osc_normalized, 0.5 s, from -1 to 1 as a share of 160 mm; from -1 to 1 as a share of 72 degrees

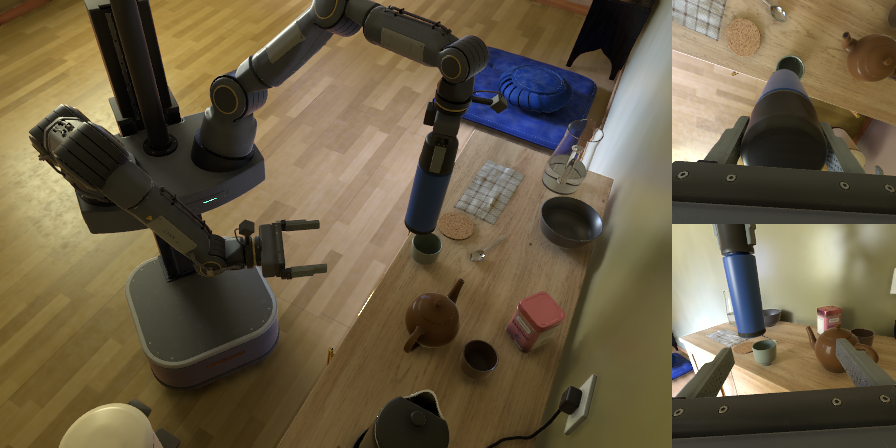R 501 204 182, 32 95 0, 95 -32 0, 110. L 497 485 334, -1 0 -100, 73 -68 0, 72. Camera 1129 -126 1062, -57 34 -75, 46 89 5

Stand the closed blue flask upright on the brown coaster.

[-0.002, 0.000, 0.000, 0.000, 0.000, 0.000, -0.99, -0.124, 0.759, -0.117, 0.002, -0.003, 0.293, -0.13]
